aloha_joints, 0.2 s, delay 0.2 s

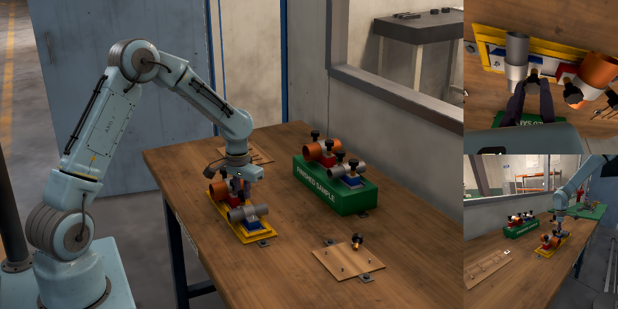R joints -31 35 -19 105 3 50 -35, 534 151 91, 0 0 -100, -43 90 0, 24. Torso joints 531. Base. Camera 99 -1048 774, 30 86 -41, 93 -35 -6
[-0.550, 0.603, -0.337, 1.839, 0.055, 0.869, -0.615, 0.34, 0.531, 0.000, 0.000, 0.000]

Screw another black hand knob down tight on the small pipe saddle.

[-0.731, 0.683, -0.624, 1.800, 0.267, 0.968, 0.092, 0.22, 0.531, 0.000, 0.000, 0.000]
